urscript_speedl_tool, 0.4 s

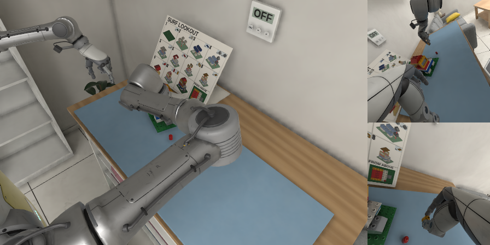R -12 662 634, 0 100 -1, 100 0 4, 2, tips 16 37 133, 19 63 135, 7 48 68, -12 47 60. L -346 639 859, 0 100 0, -95 0 30, 52, tips 11 -4 134, 16 -97 135, 7 -47 80, -11 -43 71. Base. Camera 1585, 0 73 69, 100 0 0

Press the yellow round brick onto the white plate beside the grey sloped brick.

speedl(in_tool([0.175, -0.160, 0.015, 0.00, 0.00, 0.25]), a=5) # right
rq_move(255) # right
set_thumb([0.003, 0.000, 0.000]) # right
set_index([0.000, 0.000, 0.000]) # right
set_middle([0.000, 0.000, 0.000]) # right
set_ring([0.000, 0.000, 0.000]) # right
speedl(in_tool([0.000, 0.001, 0.000, 0.00, 0.00, 0.00]), a=5) # left
rq_move(128) # left
set_thumb([0.000, 0.000, 0.000]) # left
set_index([0.000, 0.000, 0.000]) # left
set_middle([0.000, 0.000, 0.000]) # left
set_ring([0.000, 0.000, 0.000]) # left
set_base([0.000, 0.000, 0.000])
